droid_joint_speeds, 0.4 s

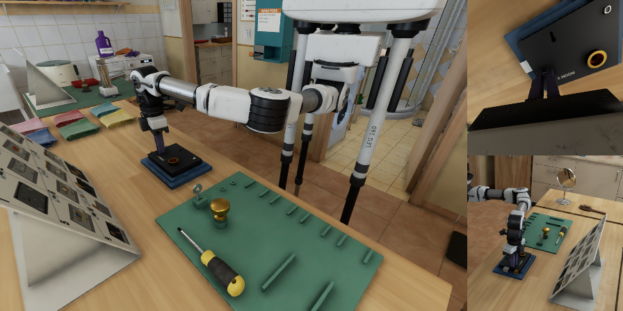R joints 3 97 86 86 83 95 114, 630 -410 52, -1 1 -100, 41 91 0, 8. Torso joints 599. Base. Camera 1050 165 435, -70 -48 -52, -56 83 -1

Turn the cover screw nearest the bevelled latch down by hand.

[0.00, -0.07, -0.08, 0.01, 0.07, 0.06, 1.28, 1.00, -0.002, 0.000, 0.000, 0.000]
